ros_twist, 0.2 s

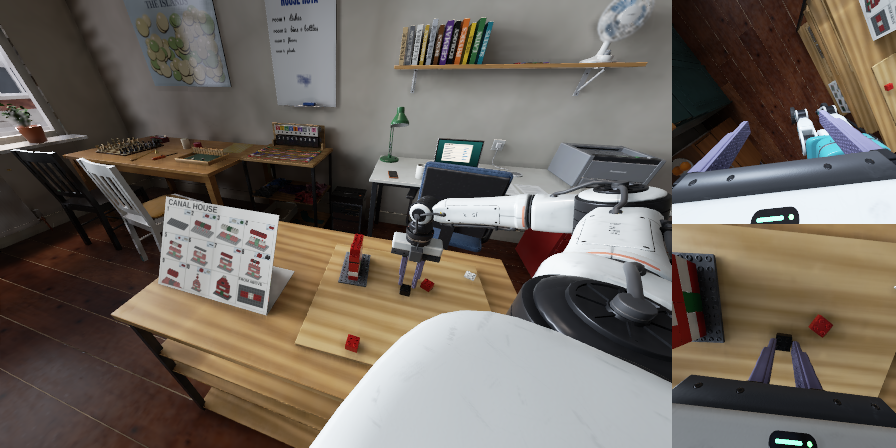R 277 -587 59, 0 -1 -100, -93 -38 0, 29. L 358 257 494, 0 0 -100, 0 -100 0, 128. Base. Head -49 33. Camera 128 -68 595, 55 -64 -55, -76 -65 0

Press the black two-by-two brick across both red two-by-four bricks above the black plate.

right_twist: {linear: {x: 0.001, y: 0.008, z: -0.032}, angular: {x: 0.00, y: 0.00, z: 0.00}}
right_gripper: {position: 0.029}
left_twist: {linear: {x: 0.000, y: 0.000, z: 0.000}, angular: {x: 0.00, y: 0.00, z: 0.00}}
left_gripper: {position: 0.128}
cmd_vel: {linear: {x: 0.000, y: 0.000}, angular: {z: 0.00}}
head: {pan: 0.00, tilt: 0.00}
